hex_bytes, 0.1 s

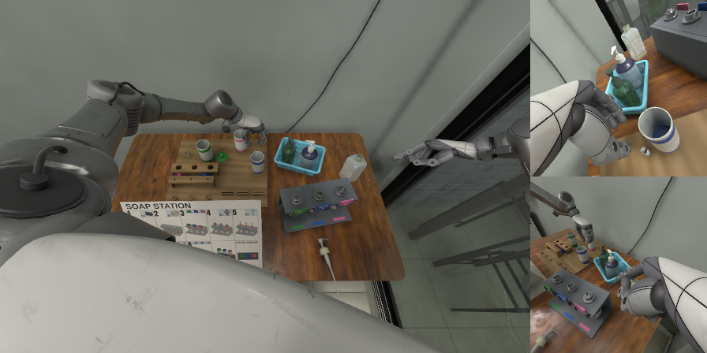R 452 546 355, -48 82 -32, -43 10 90, 0, tips 27 85 103, 30 114 134, 5 43 70, -11 40 63. L -45 703 604, 2 100 -5, -98 1 -22, 28, tips 15 -28 134, 26 -73 135, 7 -73 135, -11 -43 72. Base. Head 22 58. Camera 846, 0 85 53, 100 0 0

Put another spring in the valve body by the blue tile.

800800800800800800FFF8008008008008008008008008008008008007F08008A880980C7C9BA1800800800800800800800800800800800800800800800800800
